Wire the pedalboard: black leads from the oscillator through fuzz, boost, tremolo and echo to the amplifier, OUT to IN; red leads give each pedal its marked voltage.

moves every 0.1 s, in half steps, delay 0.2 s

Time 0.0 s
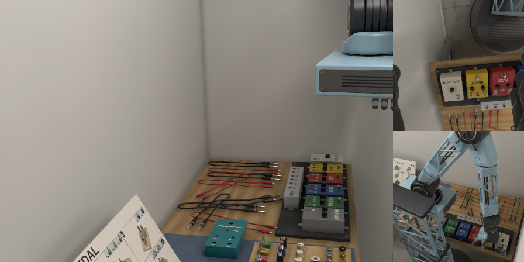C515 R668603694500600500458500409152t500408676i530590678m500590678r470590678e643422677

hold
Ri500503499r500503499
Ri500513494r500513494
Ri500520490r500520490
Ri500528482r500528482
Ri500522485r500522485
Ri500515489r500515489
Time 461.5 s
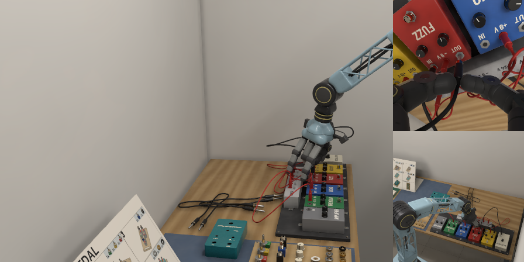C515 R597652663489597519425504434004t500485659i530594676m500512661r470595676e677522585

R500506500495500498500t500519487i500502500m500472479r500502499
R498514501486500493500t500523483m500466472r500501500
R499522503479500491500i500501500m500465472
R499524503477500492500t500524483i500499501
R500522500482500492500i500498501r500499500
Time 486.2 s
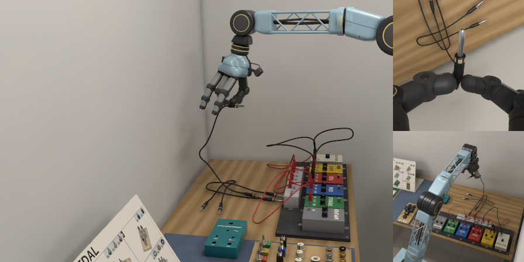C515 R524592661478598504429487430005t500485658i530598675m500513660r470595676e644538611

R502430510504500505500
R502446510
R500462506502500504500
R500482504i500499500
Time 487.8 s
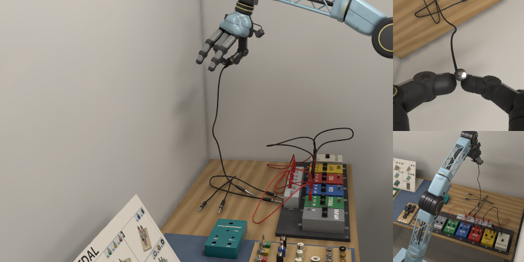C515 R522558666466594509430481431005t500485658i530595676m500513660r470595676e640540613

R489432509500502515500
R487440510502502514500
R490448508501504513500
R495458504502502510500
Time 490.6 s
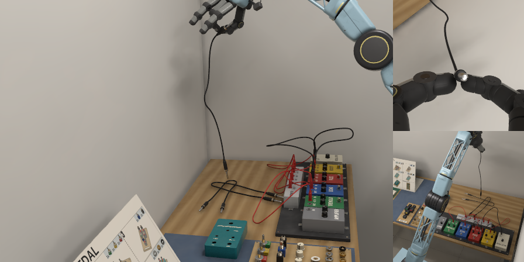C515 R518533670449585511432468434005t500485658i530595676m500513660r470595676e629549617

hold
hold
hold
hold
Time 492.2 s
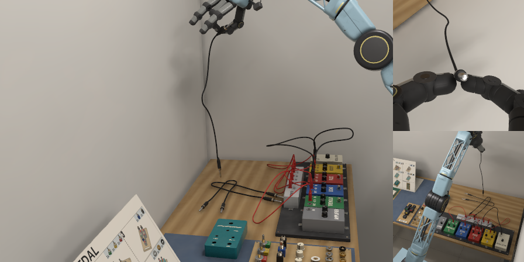C515 R518533670449585511432468434005t500485658i530595676m500513660r470595676e629549617

hold
hold
hold
hold
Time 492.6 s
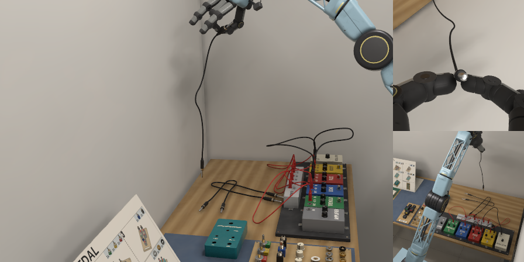C515 R518533670449585511432468434005t500485658i530595676m500513660r470595676e629549617

hold
hold
hold
hold
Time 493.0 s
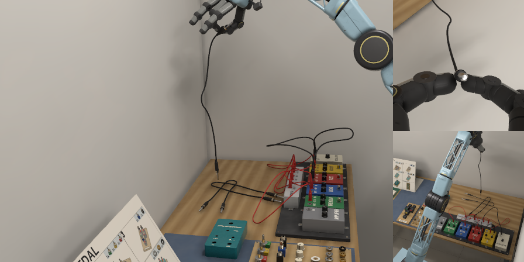C515 R518533670449585511432468434005t500485658i530595676m500513660r470595676e629549617

hold
hold
hold
hold
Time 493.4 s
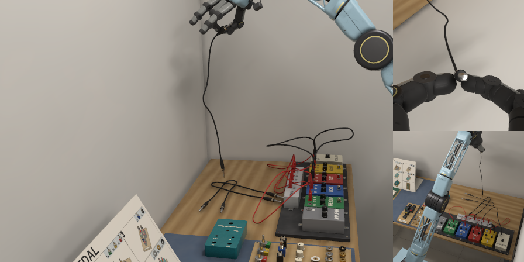C515 R518533670449585511432468434005t500485658i530595676m500513660r470595676e629549617

hold
hold
hold
hold
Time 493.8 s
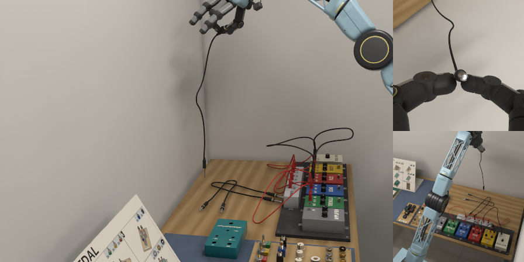C515 R518533670449585511432468434005t500485658i530595676m500513660r470595676e629549617

hold
hold
hold
hold
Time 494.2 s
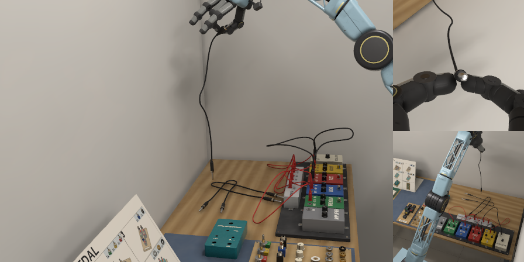C515 R518533670449585511432468434005t500485658i530595676m500513660r470595676e629549617

hold
hold
hold
hold
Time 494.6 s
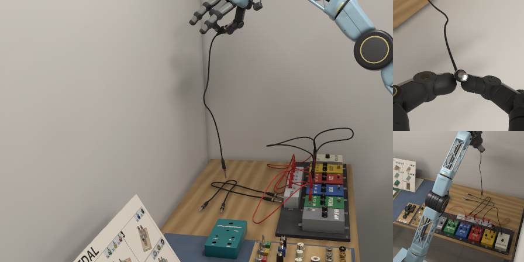C515 R518533670449585511432468434005t500485658i530595676m500513660r470595676e629549617

hold
hold
hold
hold
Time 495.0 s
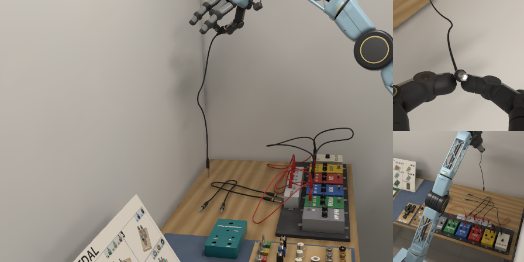C515 R518533670449585511432468434005t500485658i530595676m500513660r470595676e629549617

hold
hold
hold
hold
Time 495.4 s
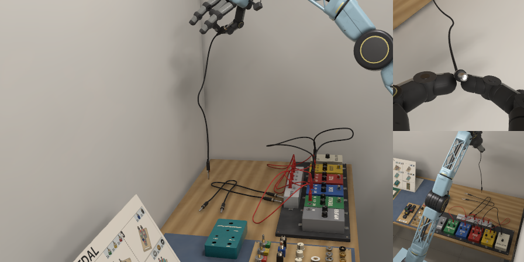C515 R518533670449585511432468434005t500485658i530595676m500513660r470595676e629549617

hold
hold
hold
hold
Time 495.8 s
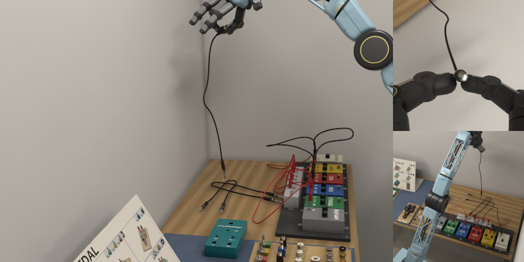C515 R518533670449585511432468434005t500485658i530595676m500513660r470595676e629549617

hold
hold
hold
hold
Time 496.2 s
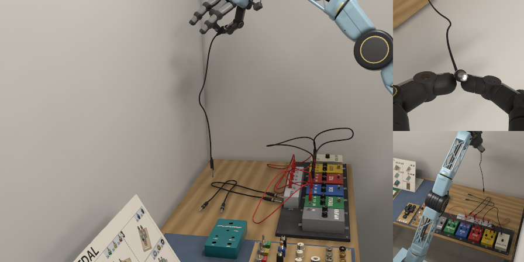C515 R518533670449585511432468434005t500485658i530595676m500513660r470595676e629549617

hold
hold
hold
hold
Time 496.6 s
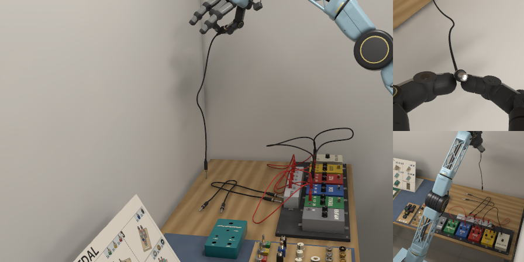C515 R518533670449585511432468434005t500485658i530595676m500513660r470595676e629549617

hold
hold
hold
hold
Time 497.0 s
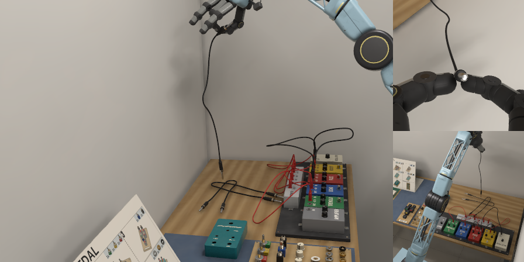C515 R518533670449585511432468434005t500485658i530595676m500513660r470595676e629549617

hold
hold
hold
hold
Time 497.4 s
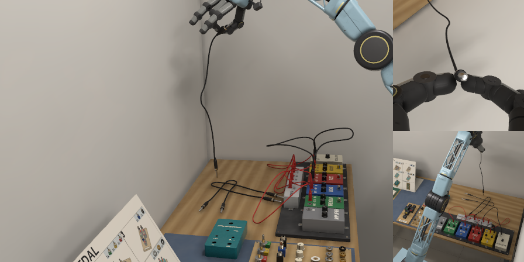C515 R518533670449585511432468434005t500485658i530595676m500513660r470595676e629549617

hold
hold
hold
hold
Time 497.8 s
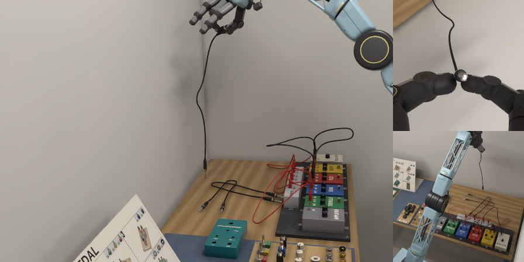C515 R518533670449585511432468434005t500485658i530595676m500513660r470595676e629549617

R510502518501500502500
R521506541502500504500
R535508563502500504500
R538512575502500504500
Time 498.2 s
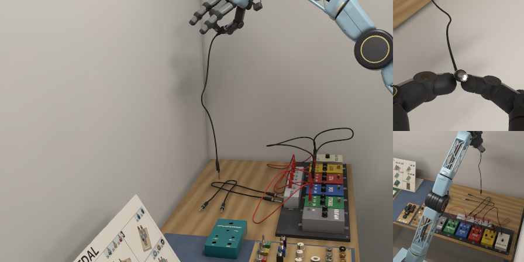C515 R518533671448585511432468434005t500485658i530595676m500513660r470595676e631548618

R538516582500502504500
R543512584500502506500
R543512582502500506500
R542514580502500504500
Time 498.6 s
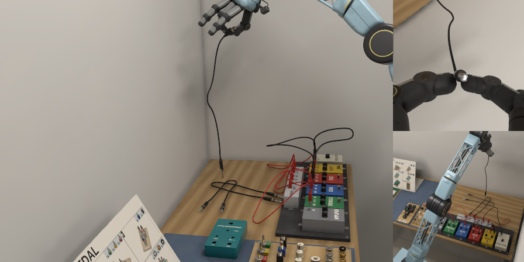C515 R526536686446583512433466434005t500485658i530595676m500513660r470595676e640545623

R540520581502502504500e516502517
R541522578e510500509
R543526573503502501500e508502510
R541536574e505506513
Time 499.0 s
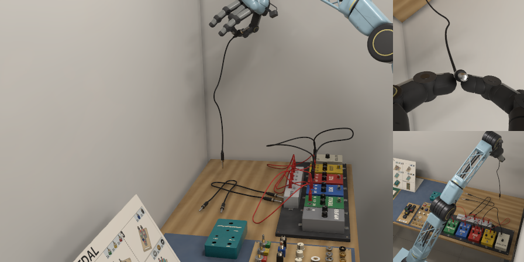C515 R535540705443581513434464434005t500485658i530595676m500513660r470595676e646545629

R537546569501500497500e499512518
R527556560501498493500e488518522
R509572544499496487500e477528527
R494584526497494482500e468536528
